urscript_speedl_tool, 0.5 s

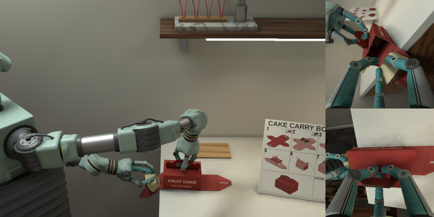R 81 1015 1367, -16 98 10, 81 19 -55, 8, tips 0 -13 147, 11 7 147, -10 4 146. L -49 1051 1362, 95 28 11, -6 53 -84, 24, tips 0 24 146, 10 -6 145, -21 -14 148. Base. Camera 1102, 0 48 88, 100 0 0

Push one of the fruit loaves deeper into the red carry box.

speedl(in_tool([0.000, -0.001, 0.000, 0.00, 0.00, -0.01]), a=5) # right
rq_move(242) # right
set_thumb([0.000, 0.000, 0.000]) # right
set_index([0.000, -0.002, 0.001]) # right
set_middle([-0.001, 0.004, 0.003]) # right
speedl(in_tool([-0.005, 0.002, 0.002, 0.00, -0.02, -0.04]), a=5) # left
rq_move(221) # left
set_thumb([0.000, 0.000, 0.000]) # left
set_index([-0.016, 0.008, -0.008]) # left
set_middle([0.002, 0.001, -0.001]) # left
set_base([0.000, 0.000, 0.000])
